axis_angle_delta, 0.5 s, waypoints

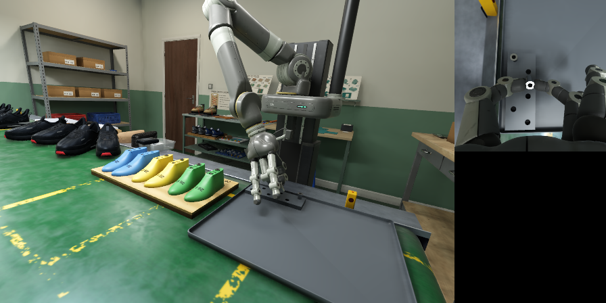R 409 139 55, -1 55 -84, 100 7 3, 10, tips 0 -19 157, 30 110 168, 0 15 159, -30 111 168. Base. Camera 1006 359 317, -78 -57 -26, -60 80 7

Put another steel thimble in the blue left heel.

position: 1.1 -4.8 5.5; rotation: -0.99 -0.10 -0.01 17.8; gripper: 0.0; thumb: 0.0 0.4 -0.2; index: 0.0 -1.3 0.7; middle: 0.0 -0.9 -0.4; ring: 0.0 -0.3 0.2
